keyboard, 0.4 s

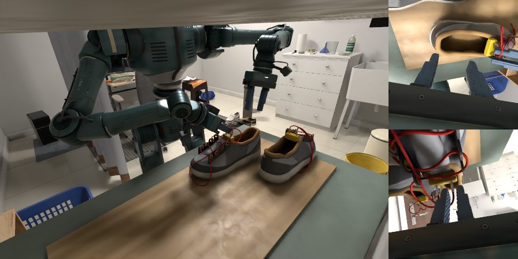R 91 305 606, 68 60 43, -52 -2 85, 12. L 201 255 668, -20 96 -18, -88 -25 -40, 47. Base. Camera 447, -2 45 89, 100 6 0

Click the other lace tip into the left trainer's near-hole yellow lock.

R> a22 r17 s14 k1 z40 L> d47 r7 s11 i1 q4 l7 z13
